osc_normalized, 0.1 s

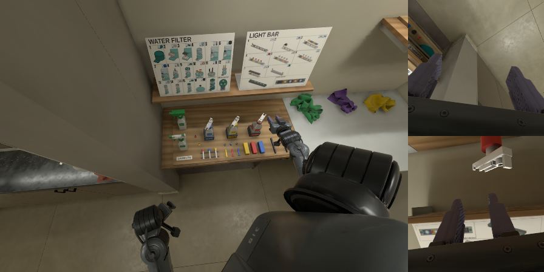R 191 -671 1130, 57 -66 -49, 72 69 -8, 36. L 309 91 1148, 0 0 -100, 0 100 0, 94. Base. Head -50 65. Camera 199 -47 1886, 28 -33 -90, -77 -64 0

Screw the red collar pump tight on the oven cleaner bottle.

[0.078, -0.052, 0.060, 0.163, 0.019, -0.152, 0.23, 0.000, 0.000, 0.000, 0.000, 0.000, 0.000, -1.00, 0.000, 0.000, 0.000, 0.000, 0.000]
